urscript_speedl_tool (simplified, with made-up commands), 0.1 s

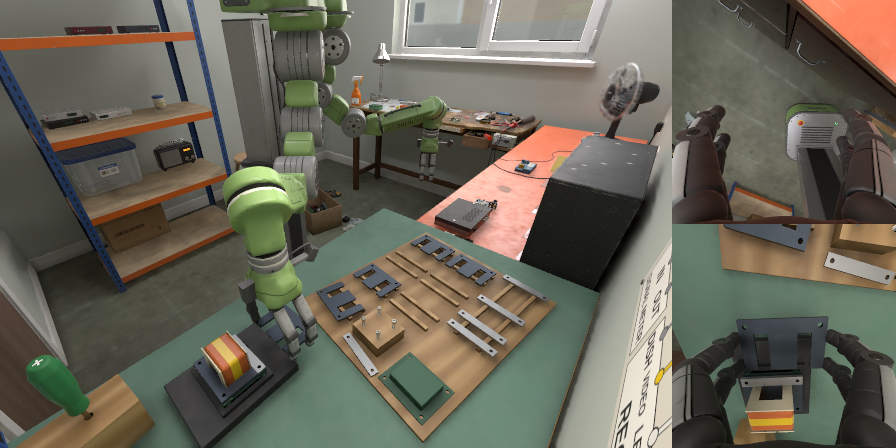R -109 446 368, 0 100 0, 70 0 -71, 91, tips 18 -55 147, 18 53 147, -18 53 147, -18 -54 147. L 364 532 1239, 0 100 0, -21 0 -98, 126, tips 18 74 147, 18 -74 147, -18 -74 147, -18 74 147. Base. Camera 1378, -2 54 84, 100 3 0

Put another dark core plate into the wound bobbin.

right: speedl(in_tool([-0.091, -0.053, 0.053, 0.01, -0.04, -0.05]), a=5)
right: rq_move(99)
right: set_thumb([0.000, 0.000, 0.000])
right: set_index([0.000, 0.000, 0.000])
right: set_middle([0.000, 0.000, 0.000])
right: set_ring([0.000, 0.000, 0.000])
left: speedl(in_tool([0.000, 0.000, 0.000, 0.00, 0.00, 0.00]), a=5)
left: rq_move(0)
left: set_thumb([0.000, 0.000, 0.000])
left: set_index([0.000, 0.000, 0.000])
left: set_middle([0.000, 0.000, 0.000])
left: set_ring([0.000, 0.000, 0.000])
set_base([0.000, 0.000, 0.00])
